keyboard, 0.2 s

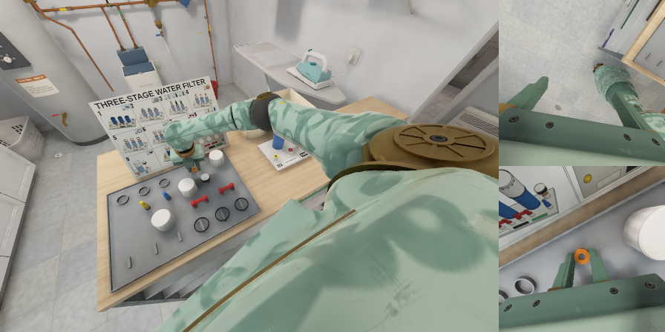R -231 556 416, -5 99 10, 97 2 25, 26. L -527 241 -196, 0 100 0, 73 0 69, 110. Base. Head -43 52. Camera 574, 0 79 61, 100 0 0

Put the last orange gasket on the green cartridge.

R> d1 r10 x1
